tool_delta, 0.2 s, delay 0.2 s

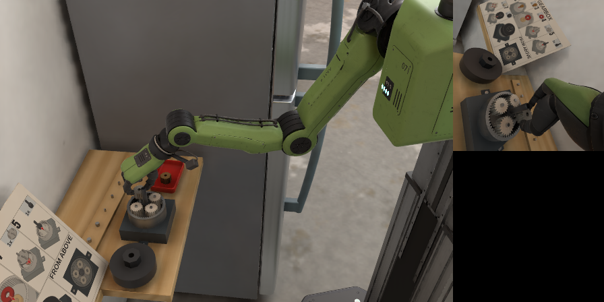R -230 838 834, -17 95 26, -89 -3 -46, 13, tips 15 28 124, 15 66 125, 7 45 63, -11 43 56. Camera 951, -1 65 76, 100 1 0

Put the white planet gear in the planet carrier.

R503500506500500500487t501514496i502486496m500500500r500500500
